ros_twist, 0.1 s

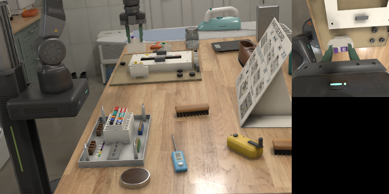R 412 138 1042, 0 1 -100, 100 1 0, 44. Base. Camera 652 -1546 1460, -12 92 -38, 99 9 -10

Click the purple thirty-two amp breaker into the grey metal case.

twist: {linear: {x: 0.000, y: -0.241, z: 0.001}, angular: {x: 0.00, y: 0.00, z: 0.00}}
gripper: {position: 0.034}
cmd_vel: {linear: {x: 0.000, y: 0.000}, angular: {z: 0.00}}
